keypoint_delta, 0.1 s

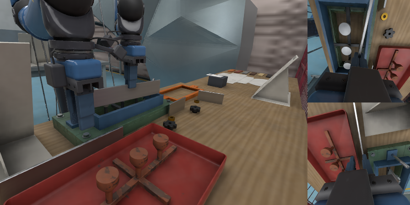R -138 157 292, 0 100 0, -77 0 64, 24. L -70 137 521, 0 100 0, 67 0 -74, 6. Base. Camera 279, 2 36 93, 100 -5 0

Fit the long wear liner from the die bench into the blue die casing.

R500500500 L500497500496501504504501495 B500500500
